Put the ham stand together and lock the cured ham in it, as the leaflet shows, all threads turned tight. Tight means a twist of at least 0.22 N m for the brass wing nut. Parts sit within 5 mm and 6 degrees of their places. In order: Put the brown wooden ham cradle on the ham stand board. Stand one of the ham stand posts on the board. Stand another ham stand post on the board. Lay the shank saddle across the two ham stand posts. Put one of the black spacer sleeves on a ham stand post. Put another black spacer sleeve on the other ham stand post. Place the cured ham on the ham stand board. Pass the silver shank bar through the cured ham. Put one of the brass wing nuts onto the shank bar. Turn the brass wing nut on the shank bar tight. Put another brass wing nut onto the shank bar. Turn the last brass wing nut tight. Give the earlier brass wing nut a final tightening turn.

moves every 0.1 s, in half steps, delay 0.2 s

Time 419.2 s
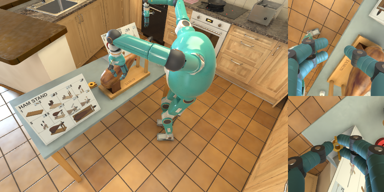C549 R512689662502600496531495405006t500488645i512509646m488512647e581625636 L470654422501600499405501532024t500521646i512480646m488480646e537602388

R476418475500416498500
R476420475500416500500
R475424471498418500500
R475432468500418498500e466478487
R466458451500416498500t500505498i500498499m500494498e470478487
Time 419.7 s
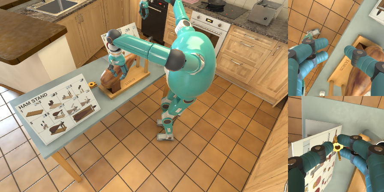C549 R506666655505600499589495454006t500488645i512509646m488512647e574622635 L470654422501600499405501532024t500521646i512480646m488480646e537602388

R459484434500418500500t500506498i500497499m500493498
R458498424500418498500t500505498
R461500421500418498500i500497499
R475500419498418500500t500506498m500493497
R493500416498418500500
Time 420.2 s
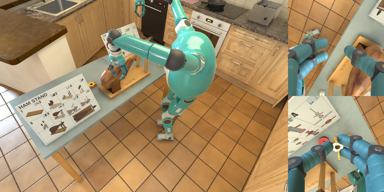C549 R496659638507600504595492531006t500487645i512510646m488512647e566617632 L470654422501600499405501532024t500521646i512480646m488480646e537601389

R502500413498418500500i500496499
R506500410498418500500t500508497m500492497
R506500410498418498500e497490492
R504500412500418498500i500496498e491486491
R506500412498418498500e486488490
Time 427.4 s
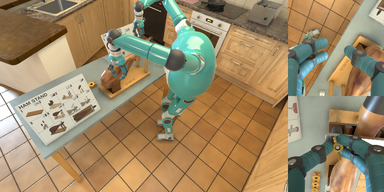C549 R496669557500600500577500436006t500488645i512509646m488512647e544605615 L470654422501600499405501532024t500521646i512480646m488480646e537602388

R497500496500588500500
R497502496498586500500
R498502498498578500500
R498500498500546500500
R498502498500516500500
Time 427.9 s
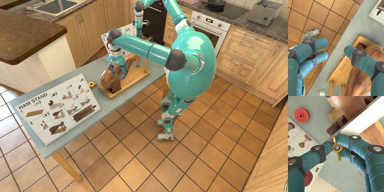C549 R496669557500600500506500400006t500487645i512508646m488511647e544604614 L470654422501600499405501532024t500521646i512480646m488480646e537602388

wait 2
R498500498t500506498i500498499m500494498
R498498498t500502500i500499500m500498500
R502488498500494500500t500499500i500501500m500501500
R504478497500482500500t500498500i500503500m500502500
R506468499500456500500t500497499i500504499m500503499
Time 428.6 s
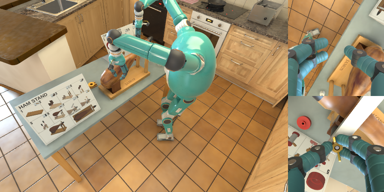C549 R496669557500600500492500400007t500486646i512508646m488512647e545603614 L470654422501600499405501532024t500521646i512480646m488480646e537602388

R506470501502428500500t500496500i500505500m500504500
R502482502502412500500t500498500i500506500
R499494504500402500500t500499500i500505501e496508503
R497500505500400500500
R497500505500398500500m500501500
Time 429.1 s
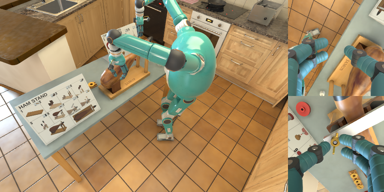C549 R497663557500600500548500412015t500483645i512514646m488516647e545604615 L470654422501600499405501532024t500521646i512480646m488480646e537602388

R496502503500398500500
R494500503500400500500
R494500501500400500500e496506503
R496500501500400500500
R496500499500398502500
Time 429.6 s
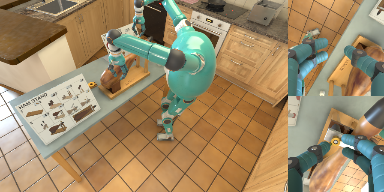C549 R496663558500600500599500489017t500483645i512516647m488517647e543607616 L470654422501600499405501532024t500521646i512480646m488480646e537601388

R495500497498398502500
R495500497500400500500
R495502497500402500500e491506497
R497512496500412500500
R500522498500428500500
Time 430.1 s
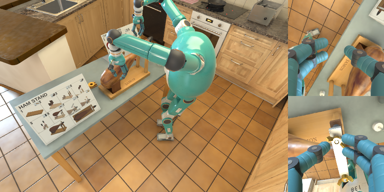C549 R494662557500600500566500575017t500483645i512516647m488517647e541610616 L470654422501600499405501532024t500521646i512480646m488480646e537602388

R500524498500458500500
R498516500500486500500
R500508500
hold
hold
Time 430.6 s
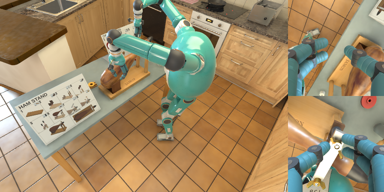C549 R494667557500600500528500596017t500483645i512516647m488517647e539613617 L470654422501600499405501532024t500521646i512480646m488480646e537602388

hold
R501500504500532500500
R501500506498566500500
R503500504498588500500e512488502
R505500503500600500500
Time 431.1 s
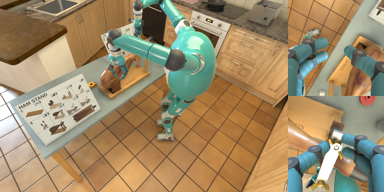C549 R494667558500600500550500586017t500483645i512516647m488517647e540613617 L470654422501600499405501532024t500521646i512480646m488480646e537602388

R505500503502604500500
R504500501500606498500
R506500501500606498500e508486497
R506500499500606500500
R506500497500606500500
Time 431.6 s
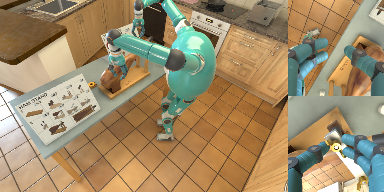C549 R495667558500600500599500516018t500482645i512516647m488518647e542610617 L470654422501600499405501532024t500521646i512480646m488480646e537602388

R506500497500608500500m500499499
R504500497500606498500e507484495
R503500495500606498500m500498499
R503500495500606500500
R501502496500602500500
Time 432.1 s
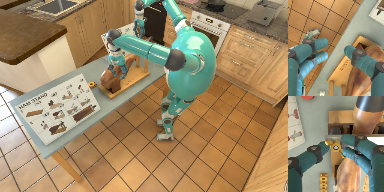C549 R497667558500600500567500425019t500481646i512516647m488518646e544607616 L470654422501600499405501532024t500521646i512480646m488480646e537602388

R501500496500592500500e502484490
R501498496500572498500
R500490498500512500500m500498500
R500482502500450500500
R499478504500414500500m500500501
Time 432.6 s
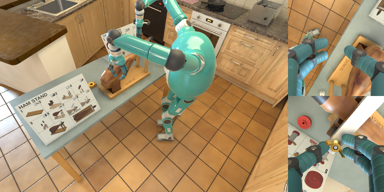C549 R497667557500600500495500400019t500481646i512516647m488517646e545603614 L470654422501600499405501532024t500521646i512480646m488480646e537601388

R499480506500398500500m500501500
R497488507500390502500m500501500e499510506
R497496505500388502500e499508504
R496500503500388500500
R494500501500388500500
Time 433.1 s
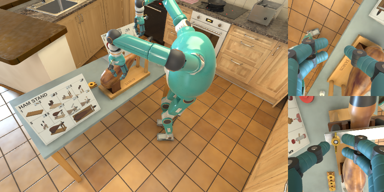C549 R497663558499600500573500432017t500482645i512516647m488517646e545605616 L470654422501600499405501532024t500521646i512480646m488480646e537602388

R494502501500388500500e492512503
R494500501500388502500
R494500499500390502500
R496500499500390500500
R495500497500390500500e492508499
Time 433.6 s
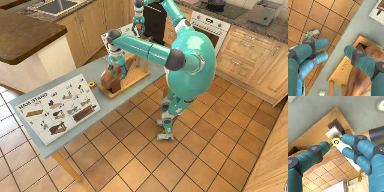C549 R495663558499600500595501530017t500482645i512516647m488517646e543609617 L470654422501600499405501532024t500521646i512480646m488480646e537601388

R495500495500388502500
R497500494500388502500
R499502496500392500500
R499512496500404500500e492512501
R499522496500420500500e494510501
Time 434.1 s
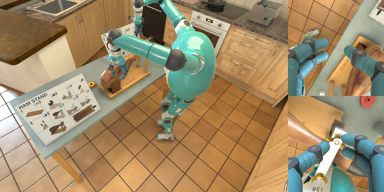C549 R494663557500600500512500599017t500482645i512516647m488517646e539613617 L470654422501600499405501532024t500521646i512480646m488480646e537601388

R502522498500454500500
R500516500500490500500
R500510502500530500500
R501504504500564500500
R501500504500590500500
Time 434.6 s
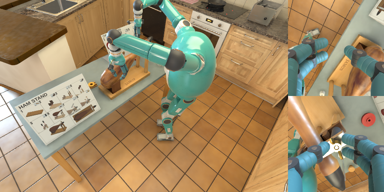C549 R494667556500600500484500599017t500482645i512516647m488517646e538615617 L470654422501600499405501532024t500521646i512480646m488480646e537601388

R501500504500606500500e510486500
R503500504500610500500
R503500504500610500500
R505500503500610500500
R505500503500612498500e512482498
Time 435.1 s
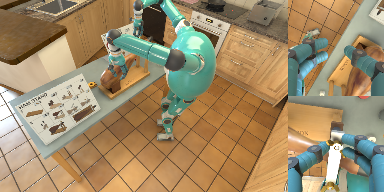C549 R495667558500600500572500570018t500482645i512516647m488518647e541613617 L470654422501600499405501532024t500521646i512480646m488480646e537602388

R506500501500612498500
R506498499500610500500m500498500
R506500499500610500500
R504500497500612500500
R504500497500612498500e507484495
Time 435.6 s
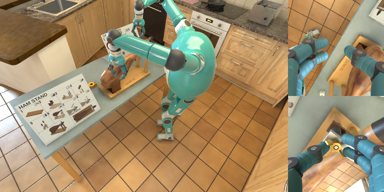C549 R496667558500600500599500484018t500482646i512516647m488518647e543609617 L470654422501600499405501532024t500521646i512480646m488480646e537602388

R503500495500610498500
R503500493500612500500
R503502493500608500500m500498499
R501500496500596498500m500498499e505484493
R499498496500574498500
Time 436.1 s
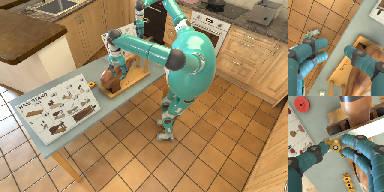C549 R497667557499600500535500406018t500481646i512516647m488517647e544606616 L470654422501600499405501532024t500521646i512480646m488480646e537601389

R500490498500514500500
R500482502500452502500
R501478506500412500500m500499500
R499480506500396500500m500501500
R497490505500392500500e499506504
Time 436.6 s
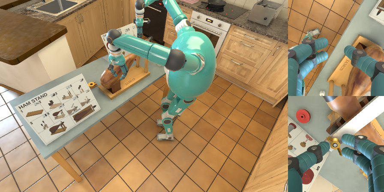C549 R497665557500600500521500402017t500482645i512516647m488516646e545604615 L470654422501600499405501532024t500521646i512480646m488480646e537601388

R497498505500390500500
R496500503500390502500
R494498503500390502500
R494500503500388500500
R494500501500390500500e494508501
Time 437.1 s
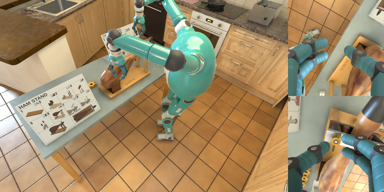C549 R496663558500600500598500478017t500482645i512516647m488517646e543608617 L470654422501600499405501532024t500521646i512480646m488480646e537602388

R494500499500390502500
R495500497500390502500
R495502497500388500500
R495500497500388500500e490512500
R497500494500390500500
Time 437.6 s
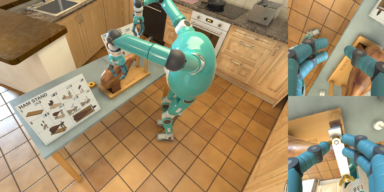C549 R495663558500600500567500574017t500482645i512516647m488517646e541612617 L470654422501600499405501532024t500521646i512480646m488480646e537602388

R499502494500392502500
R499514496500404502500e494512503
R499522496500420500500
R500520498500454500500
R500516500
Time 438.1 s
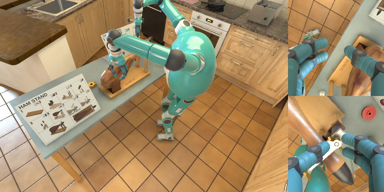C549 R494665556500600500481500598017t500482645i512516647m488517646e538615617 L470654422501600499405501532024t500521646i512480646m488480646e537602388

hold
hold
R500500500
hold
R500500500500506500500
R500498500500532500500
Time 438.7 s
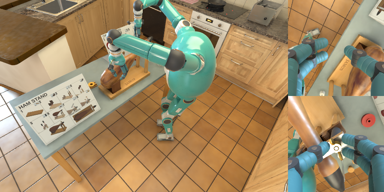C549 R494668556500600500475500597017t500482645i512516647m488517646e538616617 L470654422501600499405501532024t500521646i512480646m488480646e537602388

R500498502500562498500
R501498504500586498500
R503500506500602500500e510484498
R503500506500608500500
R505500503500610500500m500499500
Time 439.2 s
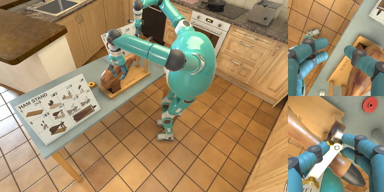C549 R494667557500600500536500593018t500482645i512516647m488518646e539614617 L470654422501600499405501532024t500521646i512480646m488480646e537602388

R504500501502610500500
R504500501500610498500e510484496
R506500501500610498500
R506500499500610500500
R506504499500610500500m500498500
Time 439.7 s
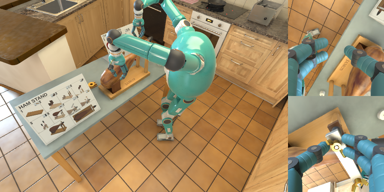C549 R495667558500600500596500527018t500482645i512516647m488518647e541612617 L470654422501600499405501532024t500521646i512480646m488480646e537602388

R504500499500610500500e508486497
R504500497500612498500m500498500
R503500495500612498500
R503500495500610500500m500497499
R503500495502606500500e505482491
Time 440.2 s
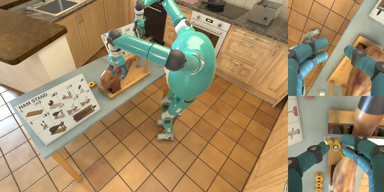C549 R497667558500600500572500430018t500482646i512516647m488518647e543608617 L470654422501600499405501532024t500521646i512480646m488480646e537602388

R501500496500596498500
R501498496500572500500
R502490500500514500500
R500482502500452500500
R499478504500412500500m500501500
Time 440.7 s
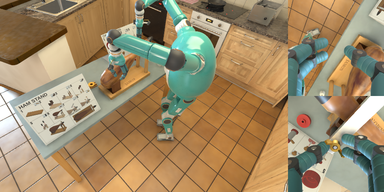C549 R497667557500600500499500400018t500481646i512516647m488516646e544605615 L470654422501600499405501532024t500521646i512480646m488480646e537601389

R499480504500396500500e500502502
R497488505500392500500
R497496505500390500500
R494500503500390500500
R494500503500388502500
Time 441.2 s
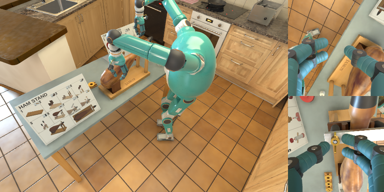C549 R497663558500600500576500435017t500482645i512516647m488517646e544606616 L470654422501600499405501532024t500521646i512480646m488480646e537602388

R494500501498388502500e496508503
R494500501500390500500
R496500499500388500500
R495500497500388500500
R495500497500390500500e490512500
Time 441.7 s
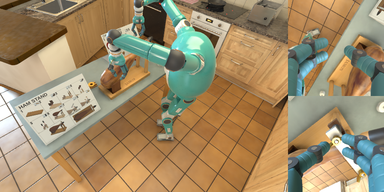C549 R495663558500600500590500543017t500482645i512516647m488517646e541611617 L470654422501600499405501532024t500521646i512480646m488480646e537602388

R495500497500390502500
R497500494498388502500
R499504494500392500500e492510499
R499512496500404500500
R501522496500420500500
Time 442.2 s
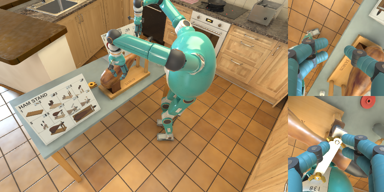C549 R494663557500600500518500598017t500482645i512516647m488517646e539614617 L470654422501600499405501532024t500521646i512480646m488480646e537601388

R502524498500454500500
R500516500500490500500
R498508502500530500500
R499504504500564500500
R501500504500590500500e510484500
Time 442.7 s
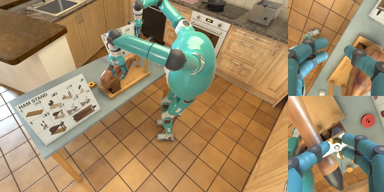C549 R494667556500600500480500598017t500482645i512516647m488517646e538617617 L470654422501600499405501532024t500521646i512480646m488480646e537601389

R503500504500604500500
R503500504500610500500
R503498504500612500500
R505500503500612498500e508486497
R506500501500612500500
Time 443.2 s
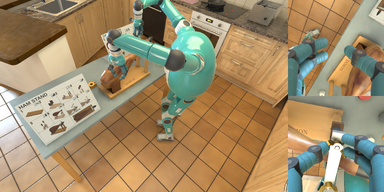C549 R495668558500600500569500573018t500482645i512516647m488518647e540614618 L470654422501600499405501532024t500521646i512480646m488480646e537602388

R506500501500610500500m500498500
R506500499500610498500
R504500499500612498500e510482496
R504500497500612500500
R506500497502610500500m500498499
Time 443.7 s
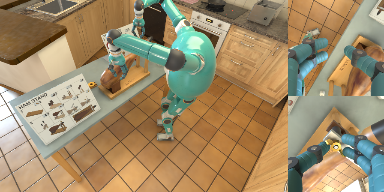C549 R496668558500600500597500477018t500482645i512516647m488518647e543610617 L470654422501600499405501532024t500521646i512480646m488480646e537602388

R503500495500610500500
R503500495500612500500m500498499
R503500495500608498500e505484493
R501500496500596498500
R499498496500574500500
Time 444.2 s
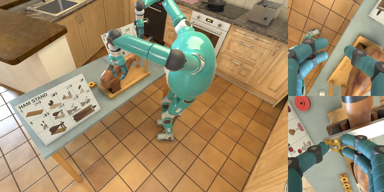C549 R497668557500600500538500408018t500482646i512516647m488517646e544608617 L470654422501600499405501532024t500521646i512480646m488480646e537602388

R500490498500514500500
R500480502500452500500
R501478504500414500500
R499482506500396500500m500501500e503502504
R497490507500390500500
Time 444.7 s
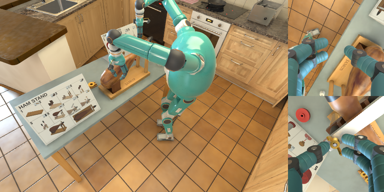C549 R497664557500600500533500406017t500482645i512516647m488516646e544606616 L470654422501600499405501532024t500521646i512480646m488480646e537602388

R497496505500388500500
R494500503500390500500
R494500503500388502500
R494500501500390502500e492512501
R496500499500390500500
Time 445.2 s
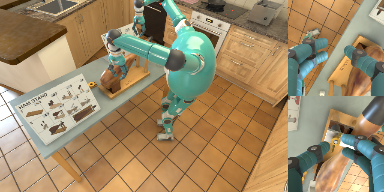C549 R496663558500600500596500472017t500482645i512516647m488517646e543609617 L470654422501600499405501532024t500521646i512480646m488480646e537602388

R495500497500388500500
R494502499500388500500e492508499
R495500497500388500500
R497498494500390500500
R497500494500390500500
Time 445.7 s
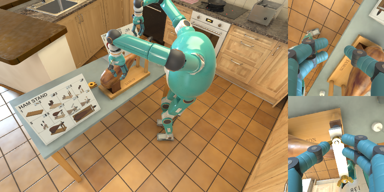C549 R495663558500600500572500569018t500482645i512516647m488517646e541612617 L470654422501600499405501532024t500521646i512480646m488480646e537602388

R499504496498392500500e494510501
R499512496498404500500
R499520496500420502500
R500522498500454500500
R500518500500484500500
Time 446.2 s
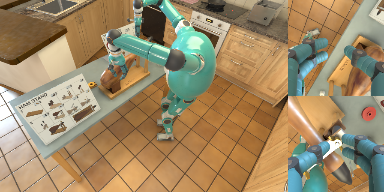C549 R494664556500600500484500599018t500482645i512516647m488517646e538615617 L470654422501600499405501532024t500521646i512480646m488480646e537602388

R500510500500498500500
hold
hold
R500498502500534500500
R501498504500568500500
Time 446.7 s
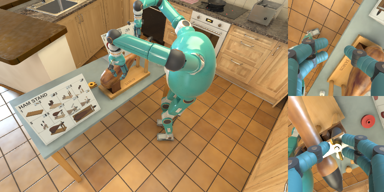C549 R494668556500600500471500596018t500482645i512516647m488517646e537618617 L470654422501600499405501532024t500521646i512480646m488480646e537602388

R501498504500592500500
R501500504500604500500e512482500
R503500506500608500500m500499500
R505500505500610500500
R505500503500612500500
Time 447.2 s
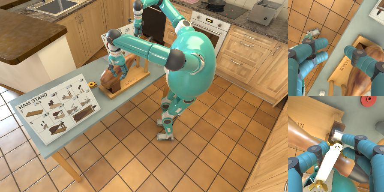C549 R494667557500600500543500590018t500482645i512516647m488518646e539615617 L470654422501600499405501532024t500521646i512480646m488480646e537602388

R504500501500610500500m500498500
R506500501500610498500e510484498
R506500499500612498500
R506500497500612500500m500498500
R506500497500612500500
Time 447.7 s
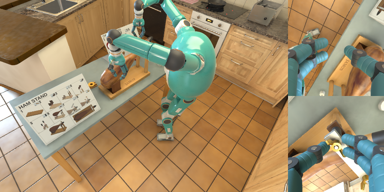C549 R496667558500600500600500508018t500482645i512516647m488518647e542612618 L470654422501600499405501532024t500521646i512480646m488480646e537602388

R504500497500610500500m500498500e508486497
R503500495500610500500
R503500495500610498500
R501500496500610498500
R501500496500598500500e505482491
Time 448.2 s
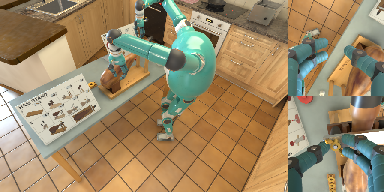C549 R497668557500600500548500412018t500481646i512516647m488517647e543608617 L470654422501600499405501532024t500521646i512480646m488480646e537601389

R501498496500574500500
R500490498500514500500m500499499
R500482502500454500500
R501478504500414500500
R499482506500396500500m500501500
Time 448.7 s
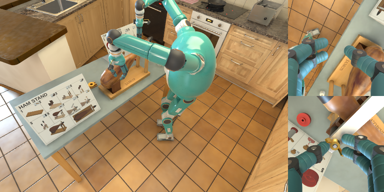C549 R497666557500600500509500400018t500482646i512516647m488516647e544606616 L470654422501600499405501532024t500521646i512480646m488480646e537601388

R497490507500390500500
R495496505500388500500e496508503
R494500503500390502500
R494500501500388502500
R496502501500388500500
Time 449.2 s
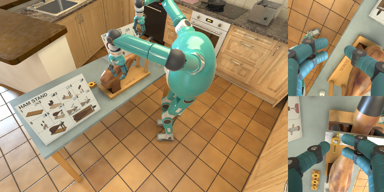C549 R496663558500600500588500452017t500482645i512516647m488516646e543609617 L470654422501600499405501532024t500521646i512480646m488480646e537601388

R494500501500390500500e492510501
R494500499500390500500
R495500497500388502500
R495498497500390502500
R497500496500390500500e491508497
